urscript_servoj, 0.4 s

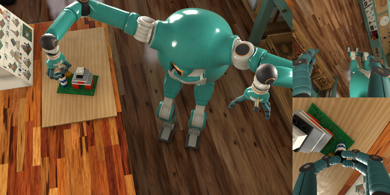R joints -41 89 76 97 100 -96 35, 333 -591 900, 0 0 -100, 82 -58 0, 0, tips 0 -9 126, 12 8 128, -12 8 128. L joints 105 95 -33 121 -58 115 -27, 370 297 1032, 1 0 -100, 0 -100 0, 126, tips 0 75 145, 12 -74 147, -12 -74 147. Torso joints 347. Base. Camera 1152 112 2158, -53 -17 -83, -29 96 -1
servoj([-0.7096, 1.5555, 1.3205, 1.6936, 1.7383, -1.6829, 0.6085]) # right
rq_move(254) # right
set_thumb([0.000, -0.009, 0.126]) # right
set_index([0.012, 0.008, 0.128]) # right
set_middle([-0.012, 0.008, 0.128]) # right
servoj([1.8335, 1.6495, -0.5687, 2.1063, -1.0159, 2.0133, -0.4707]) # left
rq_move(0) # left
set_thumb([0.000, 0.075, 0.145]) # left
set_index([0.012, -0.074, 0.147]) # left
set_middle([-0.012, -0.074, 0.147]) # left
set_torso([0.347])
set_base([0.000, 0.000, 0.0000])

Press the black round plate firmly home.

servoj([-0.6955, 1.5583, 1.3632, 1.6853, 1.7424, -1.7429, 0.6049]) # right
rq_move(156) # right
set_thumb([0.000, -0.035, 0.131]) # right
set_index([0.012, 0.031, 0.130]) # right
set_middle([-0.012, 0.031, 0.131]) # right
set_base([0.000, 0.000, -0.0002])
